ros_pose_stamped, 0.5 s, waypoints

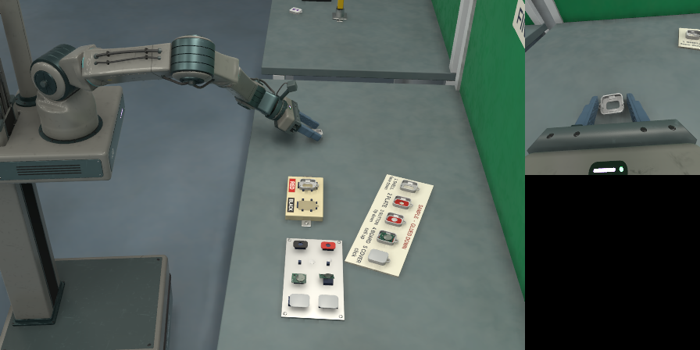R 721 93 20, 83 1 -56, 0 -100 -1, 51. Camera 493 -1566 1101, 4 80 -60, 100 -5 0
pose: {position: {x: 0.7212, y: 0.0928, z: 0.0198}, orientation: {x: -0.884, y: 0.000, z: -0.467, w: 0.003}}
gripper: {position: 0.0513}

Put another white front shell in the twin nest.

pose: {position: {x: 0.7213, y: 0.0927, z: 0.0202}, orientation: {x: -0.884, y: 0.002, z: -0.468, w: -0.002}}
gripper: {position: 0.0432}
